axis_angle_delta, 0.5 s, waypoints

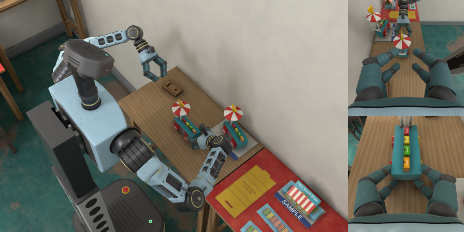R 447 -122 36, 2 77 -64, 100 -2 0, 49, tips 19 -31 130, 19 34 131, -19 27 131, -19 -25 130. L 439 132 245, -4 -82 -57, -100 3 2, 26, tips 19 21 131, 19 -21 131, -19 -21 131, -19 21 131. Base. Camera -230 -840 1578, 35 46 -81, 78 -63 -2

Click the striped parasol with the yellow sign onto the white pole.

right position: 0.0 -0.6 1.1; rotation: -0.66 0.73 -0.17 0.1; gripper: 6.6; thumb: 0.0 -1.3 0.0; index: 0.0 1.3 0.0; middle: 0.0 1.5 0.0; ring: 0.0 -1.5 0.0
left position: 0.0 0.0 0.0; gripper: 2.6; thumb: 0.0 0.0 0.0; index: 0.0 -0.1 0.0; middle: 0.0 0.0 0.0; ring: 0.0 0.0 0.0
base: 0.0 0.0 0.0
